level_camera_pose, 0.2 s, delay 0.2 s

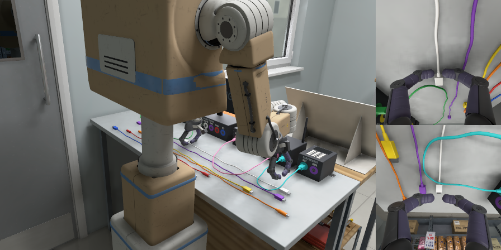R 337 521 863, 18 97 -19, 76 -1 65, 14, tips 0 -16 130, 0 15 131. L 18 574 1238, -17 97 20, -76 1 -65, 14, tips 0 15 130, 0 -15 130. Base. Camera 1373, 1 36 93, 100 -2 0
R584630466518597481576499565014t500500500i500500500 L505644560483597520424501435014t500500500i500500500 B500500500

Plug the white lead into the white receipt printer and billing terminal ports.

Rt500501500i500500501 L504644560483596520424501435000t500494500i500508500
